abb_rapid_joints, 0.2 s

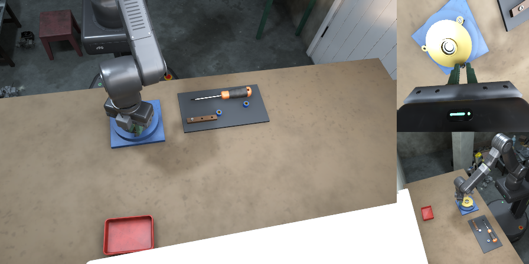R joints -12 45 80 0 55 -141, 597 47 71, 0 0 -100, 46 89 0, 15. Torso joints 420. Base. Camera 986 120 750, -46 13 -88, 18 98 6
MoveAbsJ [-12.0,44.6,80.1,-0.1,55.5,-140.5], vmax, fine, tool0;
g_MoveTo 15.3;
Set_torso [420.0];
Set_base [0.0,0.0,0.0];

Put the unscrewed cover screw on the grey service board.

MoveAbsJ [-11.9,44.7,80.1,0.0,55.5,-110.3], vmax, fine, tool0;
Set_base [-0.1,-0.1,0.0];
